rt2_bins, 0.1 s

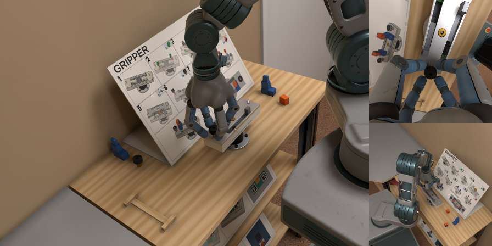R 406 108 105, 0 0 -100, -93 36 0, 31, tips 0 -25 158, 26 0 158, 0 25 158, -25 0 158. Base. Camera -123 581 722, 62 -46 -64, -68 -72 -14

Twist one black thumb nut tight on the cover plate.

0 128 128 128 128 129 160 224 128 129 128 128 128 128 128 128 128 128 128 128 128 128 128
